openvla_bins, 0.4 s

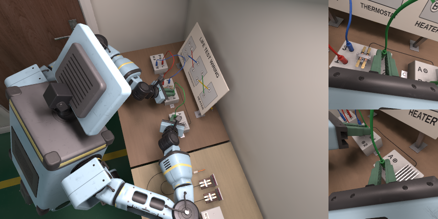R 53 42 1193, 16 -49 86, 98 21 -6, 11. L 42 -90 1254, 74 -1 68, 37 85 -38, 10. Base. Camera 1169, 4 -43 -90

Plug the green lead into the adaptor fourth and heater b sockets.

127 131 135 128 128 128 0 128 132 136 127 128 128 0 128 128 128
